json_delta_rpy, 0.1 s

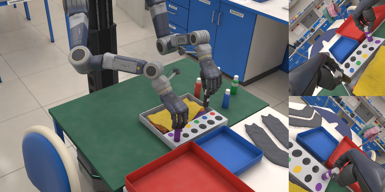R 692 -101 123, 8 1 -100, 98 15 9, 14, tips 15 29 124, 21 58 126, 4 59 125, -13 52 122, -28 54 109. L 616 124 147, 10 -2 -99, -96 26 -10, 13, tips 15 -32 124, 21 -60 126, 4 -60 125, -13 -54 122, -28 -56 109. Base. Camera 1423 -799 958, -66 48 -57, 58 81 0

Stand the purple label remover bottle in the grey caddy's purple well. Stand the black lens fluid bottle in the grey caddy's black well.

{"right": {"position": {"x": -0.7, "y": 0.8, "z": -3.1}, "grip": 0.00}, "left": {"grip": 0.00}}
